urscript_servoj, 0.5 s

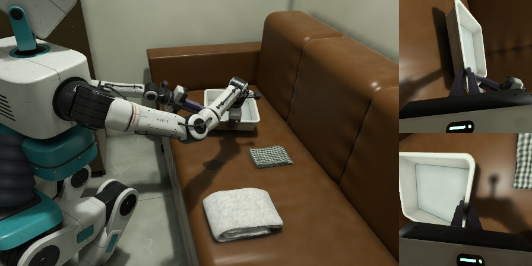R joints 54 26 -25 49 48 -77 59, 673 -327 463, 33 21 -92, -79 -47 -39, 12. L joints 55 -6 -69 49 36 -22 97, 662 -193 493, 62 -63 -47, 25 -41 88, 12. Torso joints 11. Camera -375 -811 1236, 69 43 -58, 53 -85 1
servoj([0.9355, 0.4573, -0.4443, 0.8596, 0.8401, -1.3467, 1.0237]) # right
rq_move(230) # right
servoj([0.9533, -0.1038, -1.2084, 0.8538, 0.6287, -0.3803, 1.6994]) # left
rq_move(232) # left
set_torso([0.011])

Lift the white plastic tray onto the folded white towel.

servoj([0.7253, 0.6531, -0.3303, 1.3270, 0.8895, -1.5094, 1.2389]) # right
rq_move(255) # right
servoj([0.9168, -0.0647, -1.1665, 1.1356, 0.5296, -0.5689, 1.7595]) # left
rq_move(254) # left
